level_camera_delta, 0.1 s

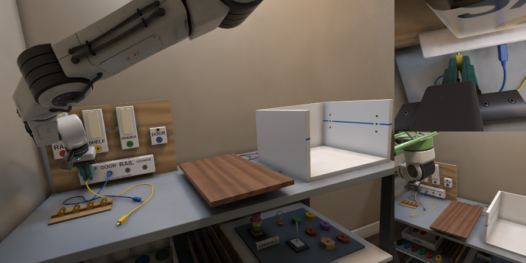R -456 238 719, -11 91 40, 96 0 27, 11. Base. Camera 305, -1 14 99, 100 10 0

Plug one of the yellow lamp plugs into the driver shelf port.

R496500512501500500489 B500500500
